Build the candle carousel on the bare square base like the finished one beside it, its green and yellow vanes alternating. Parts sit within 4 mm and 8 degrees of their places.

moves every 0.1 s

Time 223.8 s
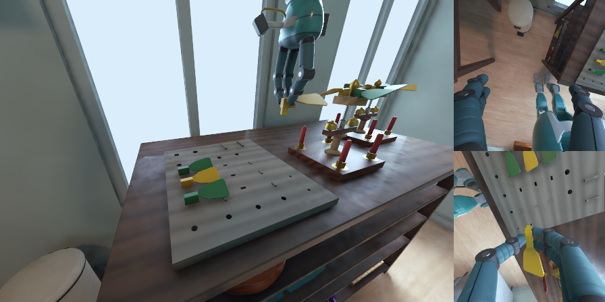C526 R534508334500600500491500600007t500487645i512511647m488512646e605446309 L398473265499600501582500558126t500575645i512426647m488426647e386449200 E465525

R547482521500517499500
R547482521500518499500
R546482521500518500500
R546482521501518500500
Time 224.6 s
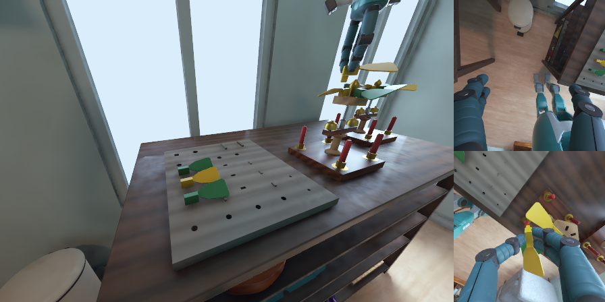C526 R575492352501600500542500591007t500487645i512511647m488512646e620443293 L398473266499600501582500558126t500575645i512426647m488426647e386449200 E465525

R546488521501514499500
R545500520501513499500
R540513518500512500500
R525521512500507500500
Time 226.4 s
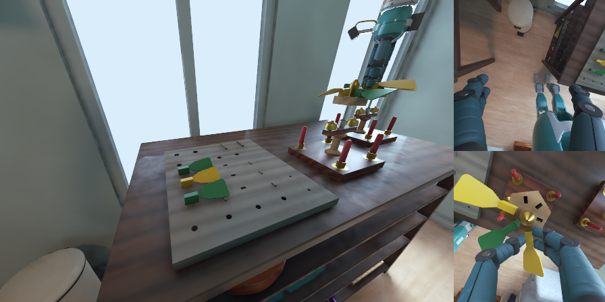C526 R597502362502600501565497576007t500487645i512511647m488512646e621443291 L398473265499600501582500558126t500575645i512426647m488426647e386449200 E465525

R500505500
R500505500
R500503500
hold
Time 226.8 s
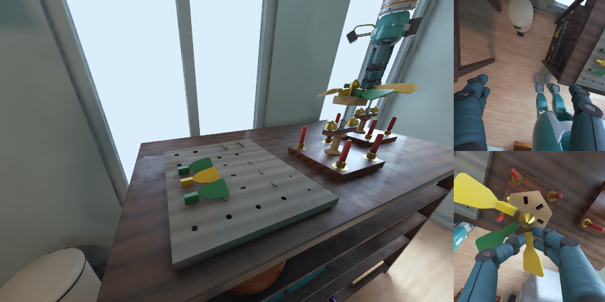C526 R597504362502600501565498576007t500487645i512511647m488512646e621443291 L398473265499600501582500558126t500575645i512426647m488426647e386449200 E465525

hold
R500503500t500507497i500493497m500494498
R500506500t500502499i500498499m500498499
R500505500t500499500i500501500m500501500
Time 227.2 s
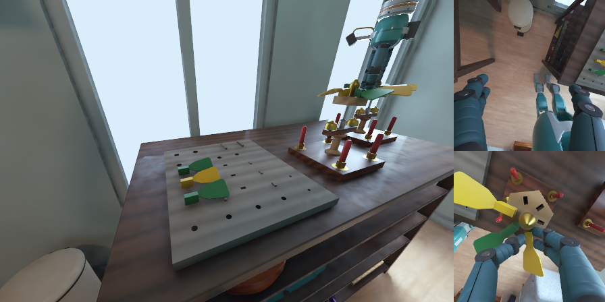C526 R597505362502600501565498576008t500486645i512511647m488512646e621443291 L398473265499600501582500558126t500575645i512426647m488426647e386449200 E465525

R500503500t500498500i500502500m500502500
Rt500497500i500503500m500504500
R500501500t500496500i500504500m500505500
Rt500495500i500507500m500505500
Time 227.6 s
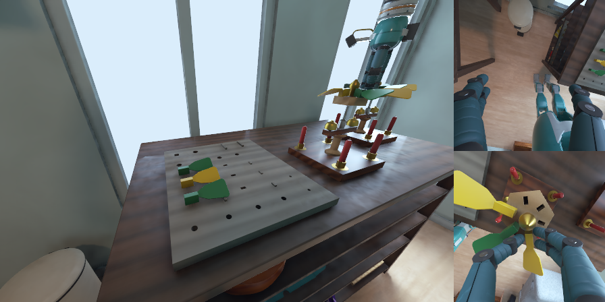C526 R597506362502600501565498576016t500483645i512515647m488517646e621443291 L398473265499600501582500558126t500575645i512426647m488426647e386449200 E465525

hold
R500498500t500496500i500505500m500503500
R500489500i500503500m500503500
R498478500i500502500
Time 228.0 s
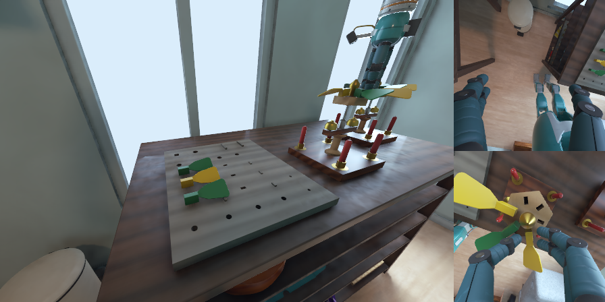C526 R597503362502600501565497576025t500478645i512520647m488520646e621443291 L398473265499600501582500558126t500575645i512426647m488426647e386449200 E465525

R488467497500498500500
R475464495500495500500
R460478492499492500500
R450497491499490499500
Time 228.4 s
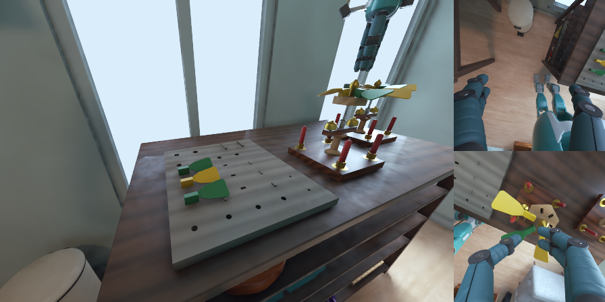C526 R584492359502600501558498582026t500478645i512521647m488521646e620443293 L398473265499600501582500558126t500575645i512426647m488426647e386449200 E465525

R447510491500489500500
R448516490500489500500
R448519490499488500500
R448519490499487500500
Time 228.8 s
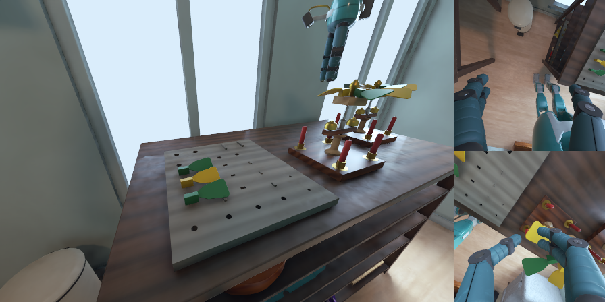C526 R561499355503600501543498590026t500478645i512521647m488521646e614445301 L398473265499600501582500558126t500575645i512426647m488426647e386449200 E465525

R448519490499486501500
R449519490500486501500e476507522
R449519491500486501500e474506523
R449519491500486501500
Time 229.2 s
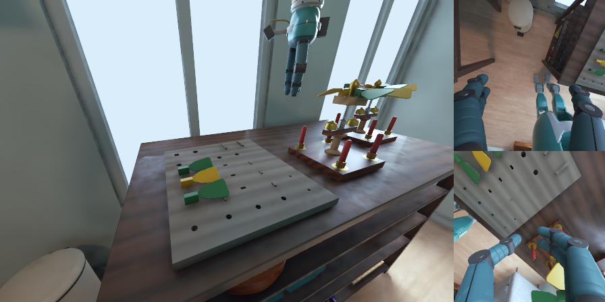C526 R538507351502600501522498597026t500478645i512521647m488521646e604448311 L398473265499600501582500558126t500575645i512426647m488426647e386448200 E465525

R449520490499486500500
R448518490500486500500
R448519490500486501500
R449519491500486501500
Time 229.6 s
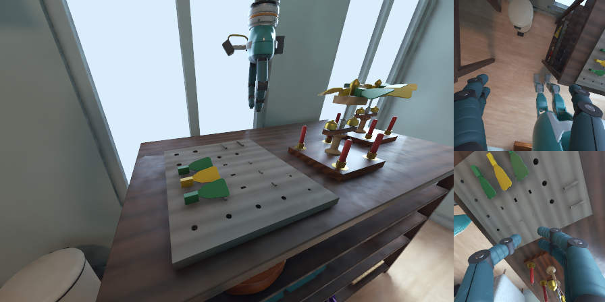C526 R516515346501600501501499600026t500478645i512521647m488521646e588454321 L398473265499600501582500558126t500575645i512426647m488426647e386448200 E465525

R449519491499486501500
R448519490499486501500e455511513
R448519490500487500500
R449518490501488501500
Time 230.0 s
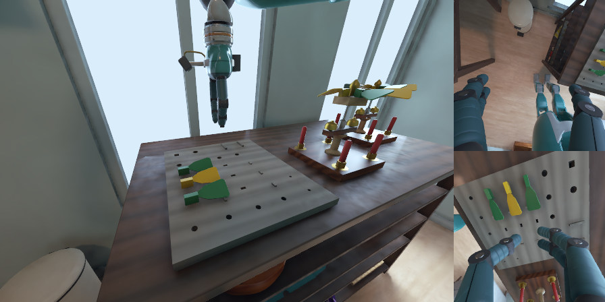C526 R493523342501600500481500598026t500478645i512521647m488521646e569460327 L398473265499600501582500558126t500575645i512426647m488426647e386448200 E465525

R450523490500488501500
R452526492500489501500
R458533493500489501500
R466538493500491501500
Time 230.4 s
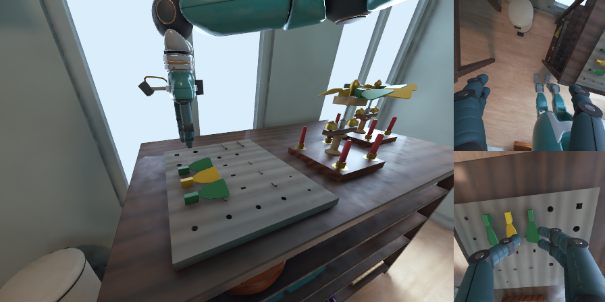C526 R474536338500600500465500594026t500478645i512521647m488521646e549468327 L398474265499600501582500558126t500575645i512426647m488426647e386449200 E465525

R480535496500494500500
R492528499e489512498
R498516500
hold
